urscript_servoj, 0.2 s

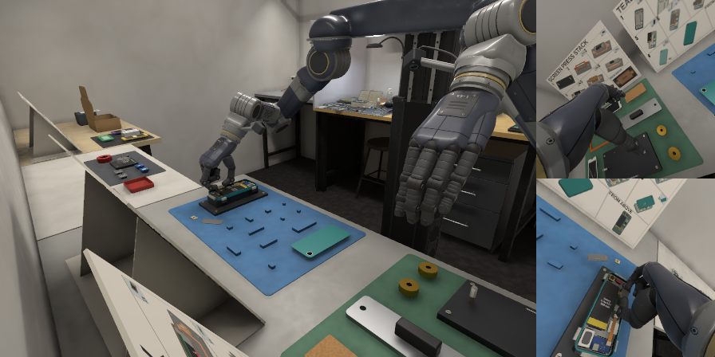R joints 80 50 -91 116 32 -75 34, 454 -273 39, 0 0 -100, 100 -6 0, 5, tips 18 32 106, 19 61 107, 6 43 69, -10 42 60, -22 40 55. L joints 59 55 -48 123 48 -110 27, 430 268 193, 0 0 -100, -100 0 0, 96, tips 15 12 123, 21 -106 124, 4 -106 125, -13 -107 122, -28 -104 102. Torso joints 529. Base. Camera 836 436 386, -57 -73 -38, -77 63 -5
servoj([1.3988, 0.8674, -1.5875, 2.0193, 0.5539, -1.3014, 0.5915]) # right
rq_move(241) # right
set_thumb([0.018, 0.032, 0.106]) # right
set_index([0.019, 0.061, 0.107]) # right
set_middle([0.006, 0.043, 0.069]) # right
set_ring([-0.010, 0.042, 0.060]) # right
set_little([-0.022, 0.040, 0.055]) # right
servoj([1.0279, 0.9566, -0.8300, 2.1469, 0.8352, -1.9159, 0.4657]) # left
rq_move(0) # left
set_thumb([0.015, 0.012, 0.123]) # left
set_index([0.021, -0.106, 0.124]) # left
set_middle([0.004, -0.106, 0.125]) # left
set_ring([-0.013, -0.107, 0.122]) # left
set_little([-0.028, -0.104, 0.102]) # left
set_torso([0.529])
set_base([0.000, 0.000, 0.0000])

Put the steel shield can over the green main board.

servoj([1.4048, 0.8631, -1.5973, 2.0139, 0.5535, -1.2893, 0.5807]) # right
rq_move(247) # right
set_thumb([0.018, 0.033, 0.105]) # right
set_index([0.019, 0.058, 0.106]) # right
set_little([-0.021, 0.040, 0.055]) # right
